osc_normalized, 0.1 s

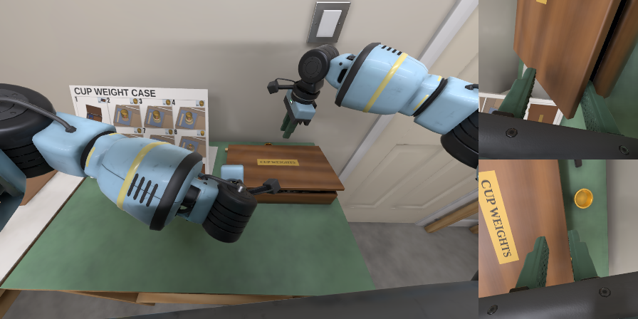R 622 -194 145, 11 14 -98, 99 -2 10, 24. L 475 -16 99, 77 -7 -64, -64 6 -77, 51. Base. Camera 188 -7 486, 68 -6 -73, -8 -100 0

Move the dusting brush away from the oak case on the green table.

[0.053, 0.133, -0.010, 0.024, 0.000, -0.005, 0.56, 0.000, 0.000, 0.000, 0.000, 0.000, 0.000, 0.08, 0.000, 0.000, 0.000]
